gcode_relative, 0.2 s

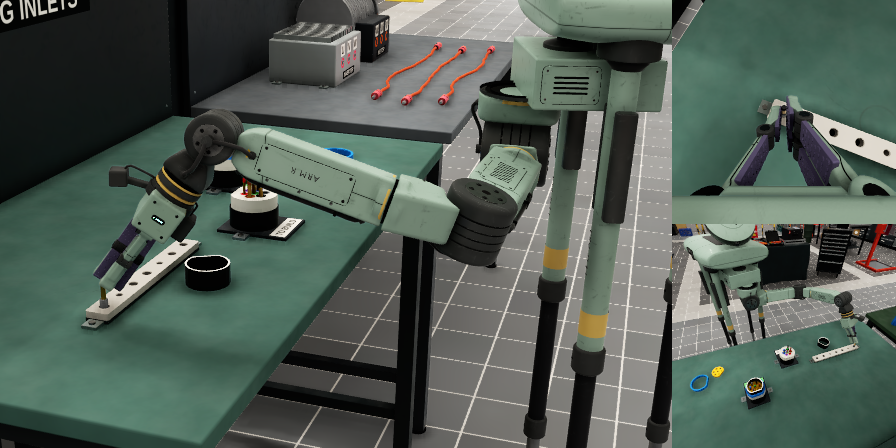R 832 329 912, 59 3 -81, 5 -100 0, 5. Base. Camera 546 1578 1460, -1 -94 -35, -100 1 2

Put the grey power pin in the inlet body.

G91 G1 X-0.2 Y-0.6 Z8.0 A0.0 B0.0 C0.0 S0.0
